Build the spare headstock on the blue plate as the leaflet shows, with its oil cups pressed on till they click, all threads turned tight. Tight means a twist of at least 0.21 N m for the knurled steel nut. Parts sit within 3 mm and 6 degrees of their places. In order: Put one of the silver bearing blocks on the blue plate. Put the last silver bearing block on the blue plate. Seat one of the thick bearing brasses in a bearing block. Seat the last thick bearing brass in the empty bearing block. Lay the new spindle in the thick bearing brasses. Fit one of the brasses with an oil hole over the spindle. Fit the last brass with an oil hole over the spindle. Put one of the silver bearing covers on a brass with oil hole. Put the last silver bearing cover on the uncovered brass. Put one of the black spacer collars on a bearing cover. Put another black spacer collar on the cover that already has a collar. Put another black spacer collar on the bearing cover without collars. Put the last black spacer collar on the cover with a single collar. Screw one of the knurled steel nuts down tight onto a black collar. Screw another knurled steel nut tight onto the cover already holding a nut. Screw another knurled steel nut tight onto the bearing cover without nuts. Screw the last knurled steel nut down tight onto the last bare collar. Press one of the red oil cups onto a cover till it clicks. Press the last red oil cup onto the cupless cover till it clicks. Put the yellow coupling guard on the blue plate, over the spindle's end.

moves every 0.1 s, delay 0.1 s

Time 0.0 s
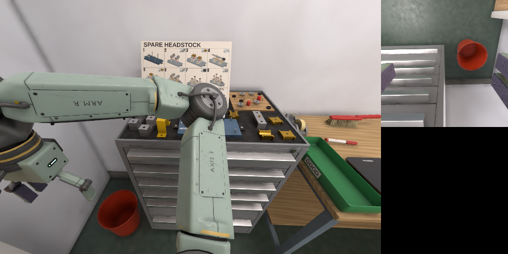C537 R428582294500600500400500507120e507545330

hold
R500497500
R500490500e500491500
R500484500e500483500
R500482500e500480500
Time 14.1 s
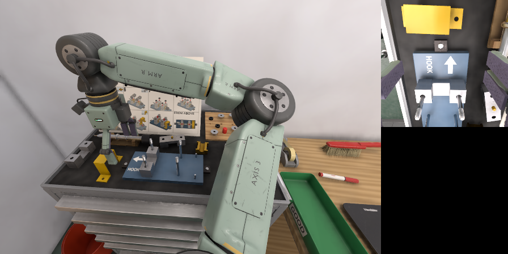C537 R448576328500600499508501600104e535538319

R458502508501501501500e458509518
R453504509e453510517
R448506509500502500500e449505512
R448506508e450501506
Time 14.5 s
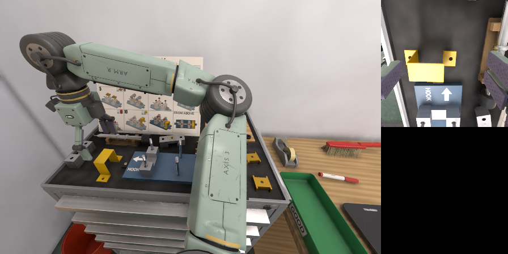C537 R429576332500600499509501600104e516540326

R457508507e459503503
R468510506
R480510504
R491509502
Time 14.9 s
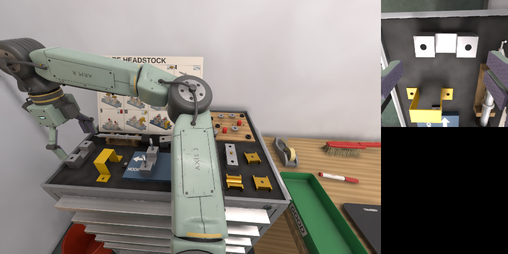C537 R411579335501600499510501599104e497541328

R498506501
hold
hold
hold
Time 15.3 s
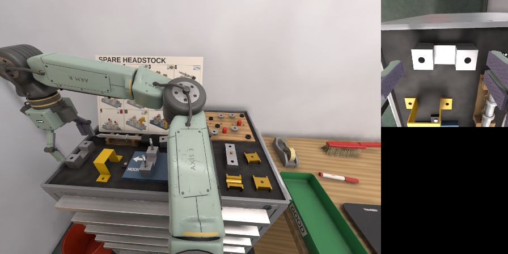C537 R408582335500600499510501599104e496542328

hold
R499506500
R499512500
R499517500
R500518500
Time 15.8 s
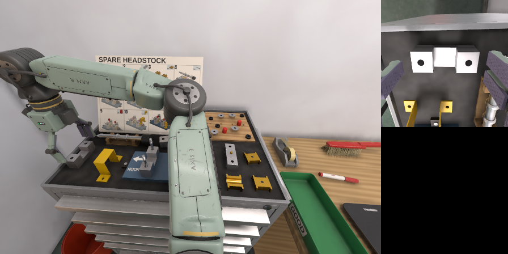C537 R408584335500600499510501599104e496543329

R500515500
R500509500
hold
hold
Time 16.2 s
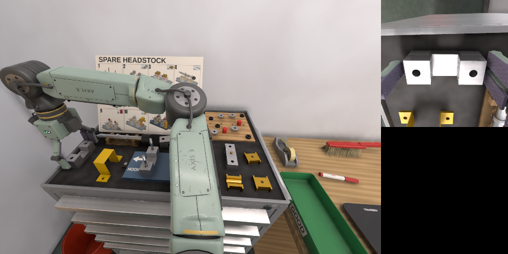C537 R408590335500600499510501599104e497545330

R500500500500500500478
hold
hold
hold
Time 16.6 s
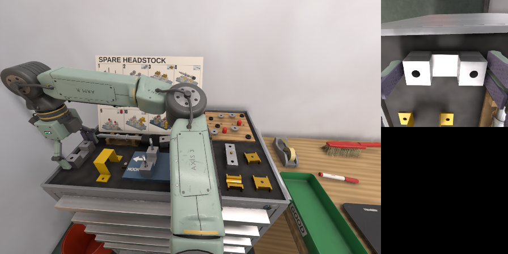C537 R408591335500600499510501599100e497546330

hold
hold
hold
hold
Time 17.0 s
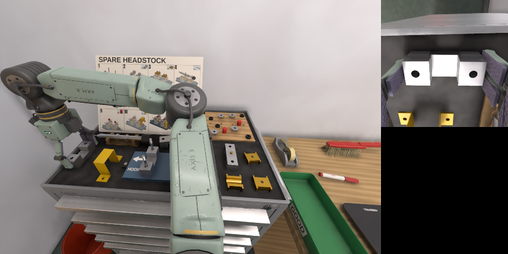C537 R408591335500600499510501599092e497546330

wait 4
R502494499
R507487498
R518477497
R530470496
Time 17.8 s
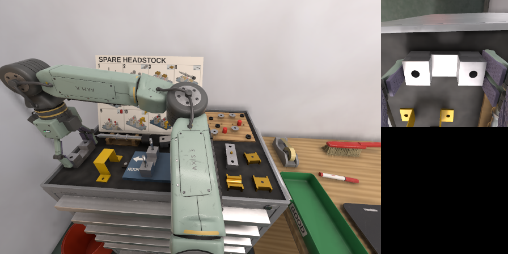C537 R409588335500600499510501599092e498544329

R539467495500499500500
R545469494
R549474493
R552479492
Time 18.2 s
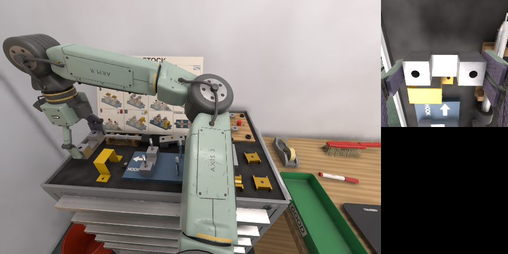C537 R425575333499600500509500600092e512539326

R553484492
R555486492499499499500
R555488492
R555488492
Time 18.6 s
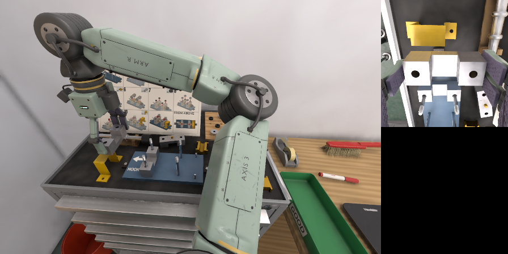C537 R447568329499600500509500600092e532538320

R555490492
R556491492500499499500e544508475
R555493493e544502466
R553494493e543495457
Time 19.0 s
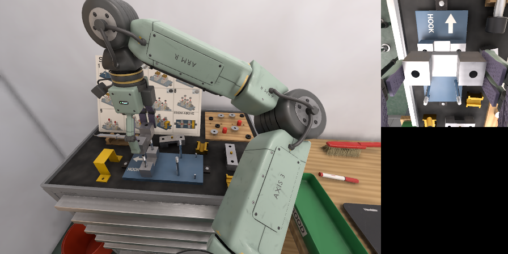C537 R471564326499600500508500600092e551542311

R542498494e533497463
R531502495e524499471
R517506498499499500500e514499480
R507506499e507496487
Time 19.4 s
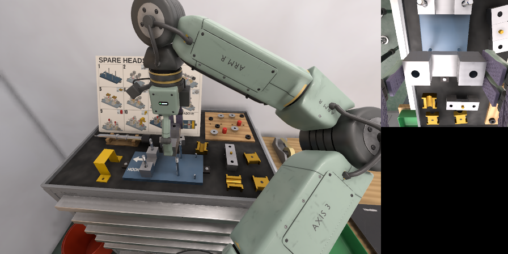C537 R489563323500600500508500600092e566542296

hold
R500500500
hold
hold
R501504500
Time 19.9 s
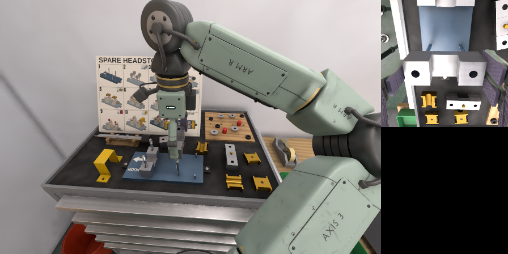C537 R491565323500600500507500600092e568541293

R502508501
R502509501
R501509501
R500512500
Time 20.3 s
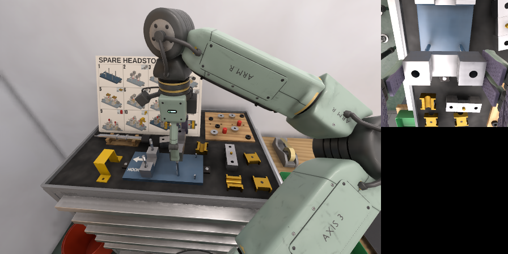C537 R492568323499600500507500600092e569542293

R500516500
R500519500
R500521500
R500521500
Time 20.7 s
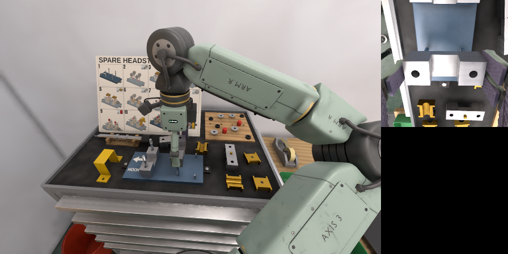C537 R492575323500600500507500600092e571546293

R500521499
R500519499
R500517500
R500512500
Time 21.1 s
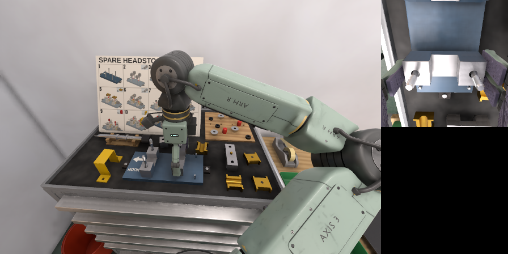C537 R492584323500600500507501600092e573550293

R500507500
R500503500
hold
hold
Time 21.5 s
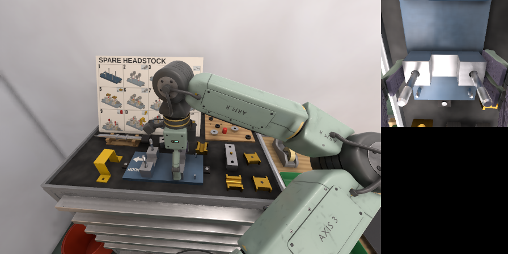C537 R492588323500600500507500600092e573552293

R500501500500500500510
R500501500500500500508
hold
hold
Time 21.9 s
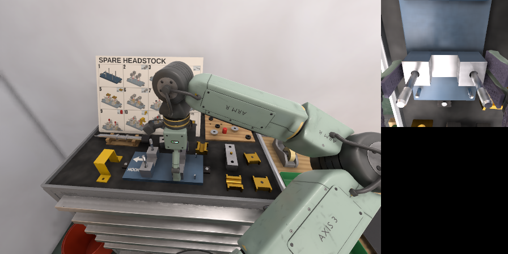C537 R492588323500600500507500600100e573552293

R500497500
R500491500
R503484500500497500500
R508478501500492500500e500486489
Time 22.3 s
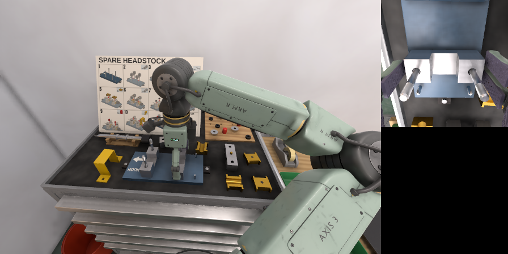C537 R492585323500600500506500600100e573551293

R516480503500485500460e504486482
R524488503500478500460e510494478
R529496503500472500460e513501476
R530501501500471500460e513505477
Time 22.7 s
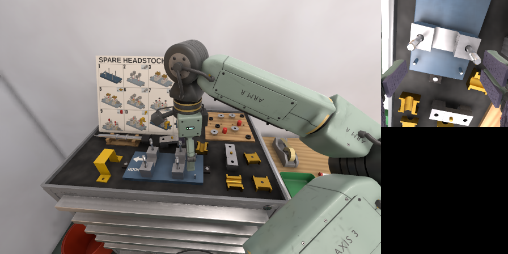C537 R500578324499600500480500598093e575547287

R529501499500470500465e512502474
R528501496500470500500e511498470
R527501493500469499500e511499469
R526501490500469499500e509497467
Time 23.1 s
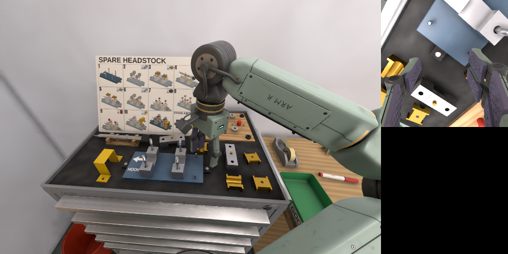C537 R512579323499600499440500580058e581549275

R525501487500470500500e509501467
R524501485500471500500e507500465
R523502482500470500500e505499463
R522502480500470500500e505501462
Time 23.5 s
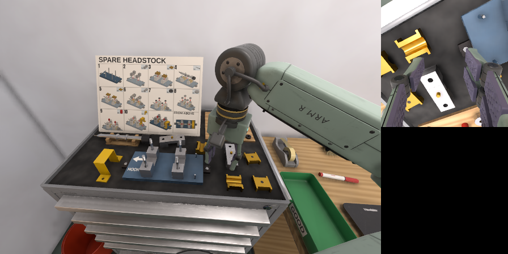C537 R523579318499600500411500546054e584549261

R519504481500473500500e503502466
R514506485500479499500e501501472
R508508490500487499500e500500481
R504507495500494500500
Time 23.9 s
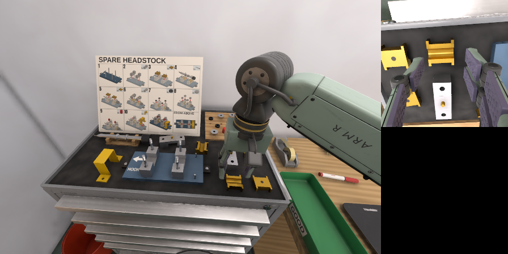C537 R530581310500600500401500512054e586549246

R502505498499498500500
hold
hold
hold
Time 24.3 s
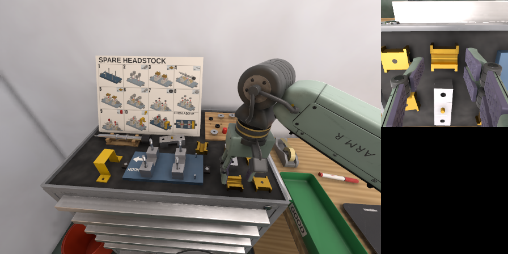C537 R531583309500600499400500508054e586551244

R500506501
R500512501501500500500
R500516501
R500517500
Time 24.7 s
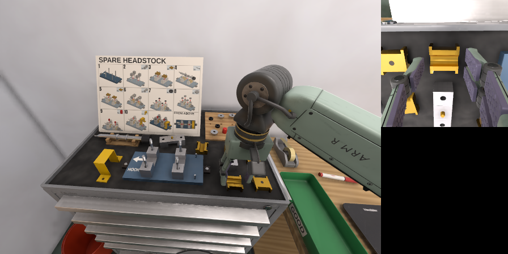C537 R531587309500600500400500508054e587552244

R500514500
R500509500
hold
R500501500
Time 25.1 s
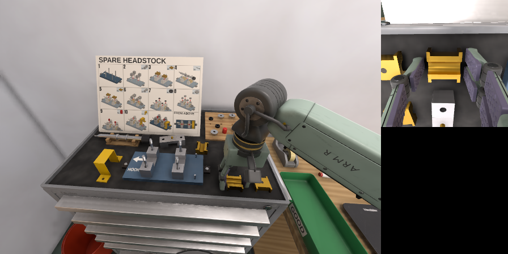C537 R531592310500600500400500508054e588555244

R500500500500500500477
hold
hold
hold
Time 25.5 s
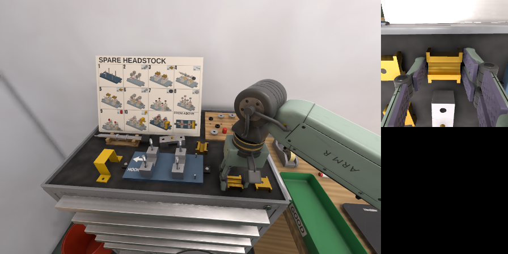C537 R531592310500600500400500508045e588555244

hold
hold
hold
hold
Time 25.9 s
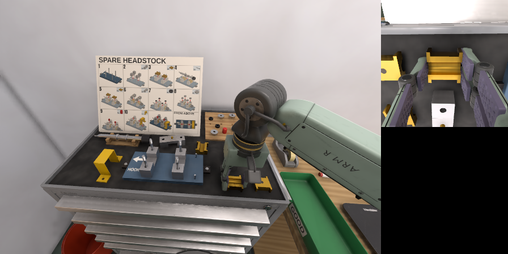C537 R531592310500600500400500508041e588555244

R498495501e498493500
R495488502
R486480505
R475474509
